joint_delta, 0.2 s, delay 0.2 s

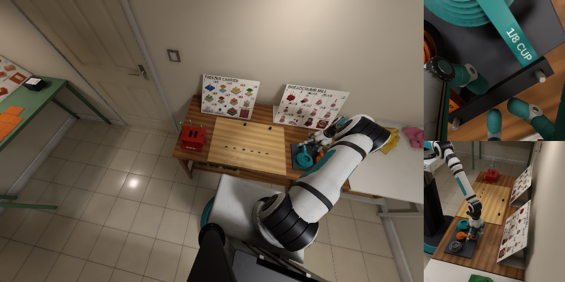R joints 30 72 61 1 46 -37, 646 -332 73, 1 0 -100, 99 12 1, 31, tips 0 -24 133, 111 -36 131, 14 19 133, -14 19 133, -108 -35 134. Torso joints 886. Base. Camera 5 204 964, 45 15 -88, 31 -95 0

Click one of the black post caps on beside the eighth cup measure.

R498462529500508502501t500499500i502500499m500500500r500500500l495498495 B500500500
